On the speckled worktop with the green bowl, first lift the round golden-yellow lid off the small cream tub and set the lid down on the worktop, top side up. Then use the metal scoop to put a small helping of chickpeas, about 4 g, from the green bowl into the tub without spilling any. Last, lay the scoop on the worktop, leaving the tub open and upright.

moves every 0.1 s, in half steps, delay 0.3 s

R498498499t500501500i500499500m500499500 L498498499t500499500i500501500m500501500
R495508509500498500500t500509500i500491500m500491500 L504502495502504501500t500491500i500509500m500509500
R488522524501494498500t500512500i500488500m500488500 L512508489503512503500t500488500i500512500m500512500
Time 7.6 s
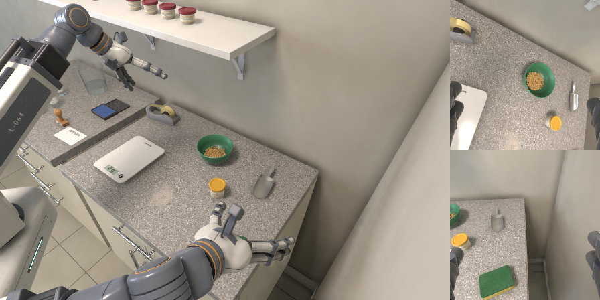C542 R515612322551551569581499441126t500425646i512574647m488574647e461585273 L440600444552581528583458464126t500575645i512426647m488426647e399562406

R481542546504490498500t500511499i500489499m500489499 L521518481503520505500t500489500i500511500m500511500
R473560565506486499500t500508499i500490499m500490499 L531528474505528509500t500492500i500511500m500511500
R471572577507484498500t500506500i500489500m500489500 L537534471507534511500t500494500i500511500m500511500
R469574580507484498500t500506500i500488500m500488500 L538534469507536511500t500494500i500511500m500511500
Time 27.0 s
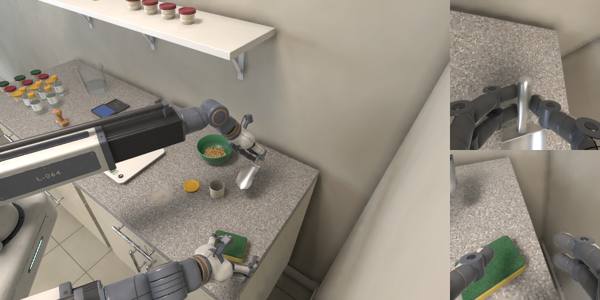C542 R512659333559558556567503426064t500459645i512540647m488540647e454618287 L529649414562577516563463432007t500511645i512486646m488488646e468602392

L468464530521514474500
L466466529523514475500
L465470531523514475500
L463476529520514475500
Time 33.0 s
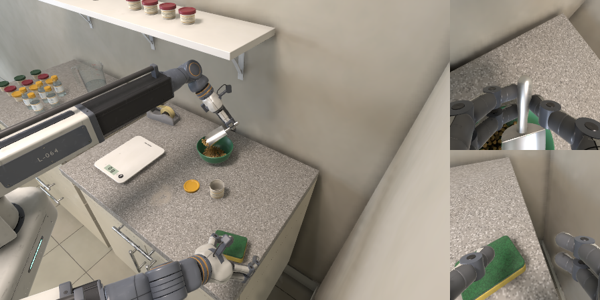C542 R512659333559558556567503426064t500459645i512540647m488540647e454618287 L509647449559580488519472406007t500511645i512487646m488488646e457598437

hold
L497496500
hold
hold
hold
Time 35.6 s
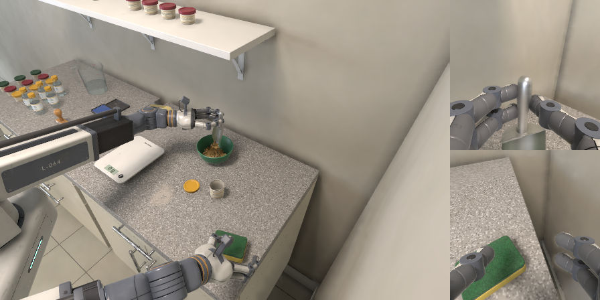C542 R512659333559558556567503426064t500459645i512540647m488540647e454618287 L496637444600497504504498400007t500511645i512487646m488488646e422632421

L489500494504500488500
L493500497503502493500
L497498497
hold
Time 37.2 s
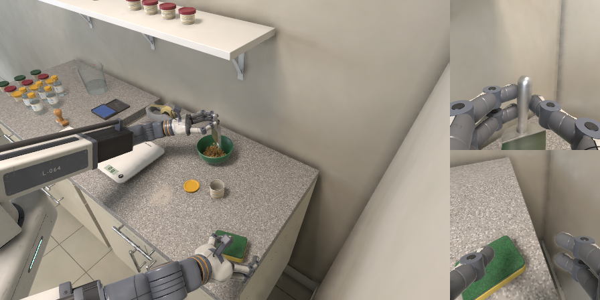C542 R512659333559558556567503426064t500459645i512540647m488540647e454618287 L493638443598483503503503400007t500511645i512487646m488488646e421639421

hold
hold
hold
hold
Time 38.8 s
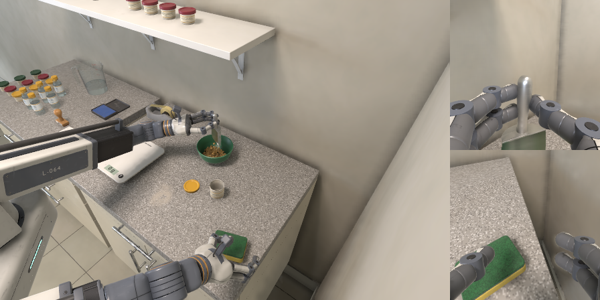C542 R512659333559558556567503426064t500459645i512540647m488540647e454618287 L493638443598483503503503400007t500511645i512487646m488488646e421639421

L507530501498500509500
L498532499
L490524497
L478514492
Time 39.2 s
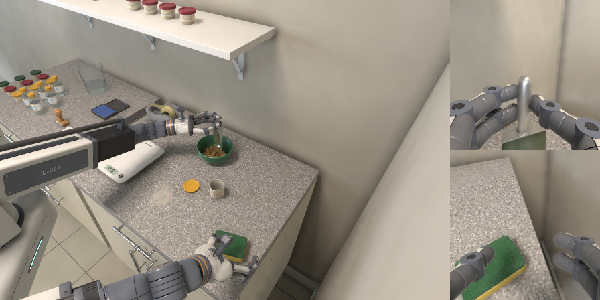C542 R512659333559558556567503426064t500459645i512540647m488540647e454618287 L496642444599490503503500400007t500511645i512487646m488488646e423640422

L472504487
L470498486499500502500
L473496489498500506500
L484492495495500516500
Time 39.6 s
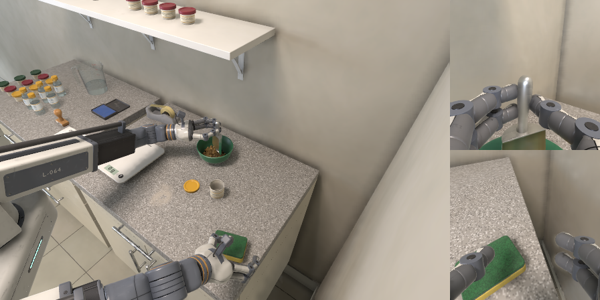C542 R512659333559558556567503426064t500459645i512540647m488540647e454618287 L493647444600491503503500400007t500512645i512487646m488488646e420643421

L498488499491500524500
L513486503488500531500
L522486508487500536500
L525486510488500537500
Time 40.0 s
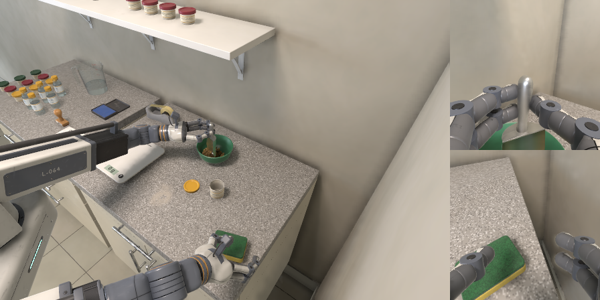C542 R512659333559558556567503426064t500459645i512540647m488540647e454618287 L489646442600499503503498400007t500512645i512487646m488488646e417637419

L527490509488500537500
L527494509487500536500
L528496510487498536500
L528498510488500537500
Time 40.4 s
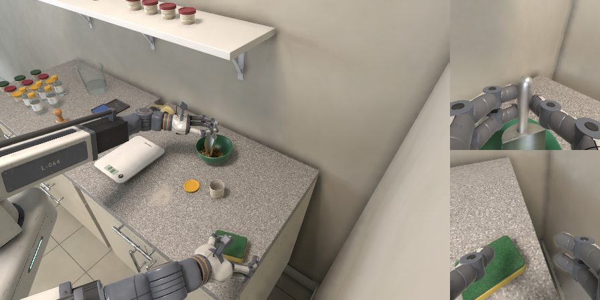C542 R512659333559558556567503426064t500459645i512540647m488540647e454618287 L494645444597523502505489401007t500512645i512487646m488488646e423624422

L527500509487500538500
L527502509485500537500
L527504509487500536500
L527508509488500537500
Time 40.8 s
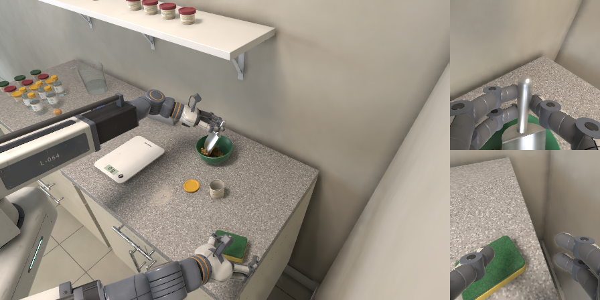C542 R512659333559558556567503426064t500459645i512540647m488540647e454618287 L500646446588547499508482402007t500512645i512487646m488488646e433613426

L525508507488500537500
L524502509487498536500
L522496508488498531500
L516486505494500521500
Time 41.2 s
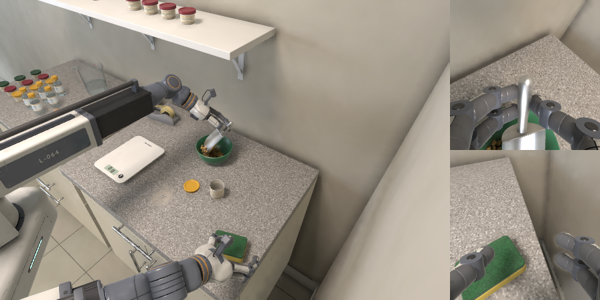C542 R512659333559558556567503426064t500459645i512540647m488540647e454618287 L505648448573568493514475404007t500512645i512487646m488488646e447605433

L507480501497500510500
L501484498
hold
hold
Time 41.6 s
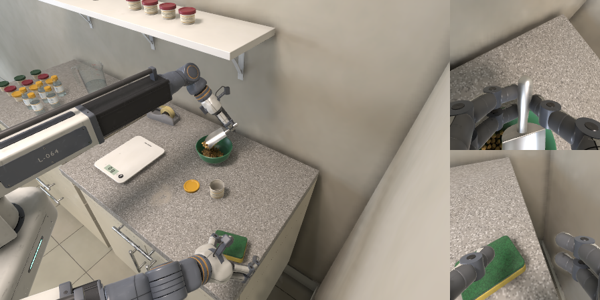C542 R512659333559558556567503426064t500459645i512540647m488540647e454618287 L509648449559580488520472406007t500512645i512487646m488488646e457599437

hold
hold
L497496497504500495500
L496494499508498493500
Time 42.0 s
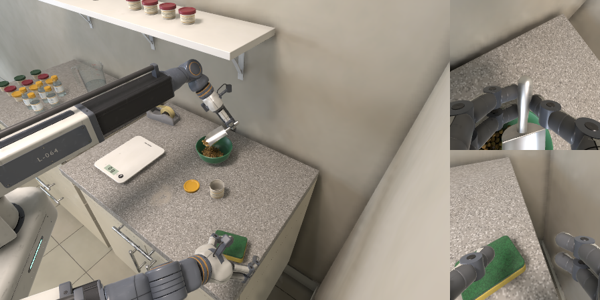C542 R512659333559558556567503426064t500459645i512540647m488540647e454618287 L509647449558580488520471406007t500512645i512487646m488488646e457598437

L491492498512496489500
L491490498514496486500
L490490497515494484500
L490490497515494484500
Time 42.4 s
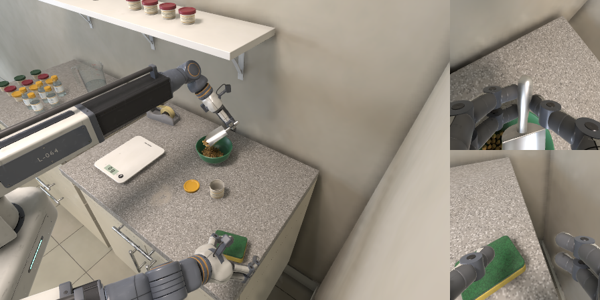C542 R512659333559558556567503426064t500459645i512540647m488540647e454618287 L509646449562578492520475405007t500512645i512487646m488488646e454599435

L488492496515494484500
L488494496515494484500
L488494496515494484500
L488492496515494484500
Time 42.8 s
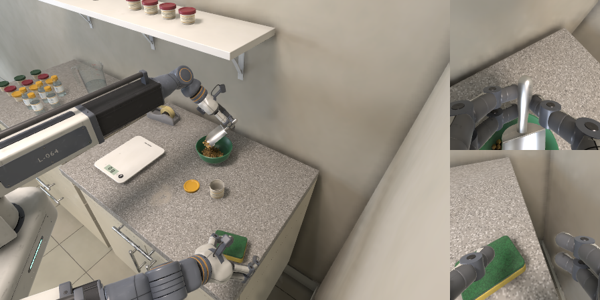C542 R512659333559558556567503426064t500459645i512540647m488540647e454618287 L507645449570571503522483404007t500512645i512487646m488488646e448601428

L489494494513496487500
L491496495509496492500
hold
L498496499501500498500
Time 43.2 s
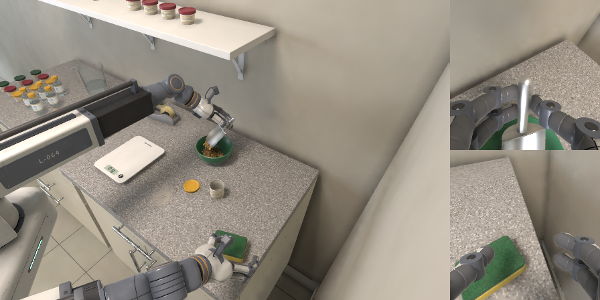C542 R512659333559558556567503426064t500459645i512540647m488540647e454618287 L505644449577562513524491403007t500512645i512487646m488488646e442605421

hold
hold
hold
hold
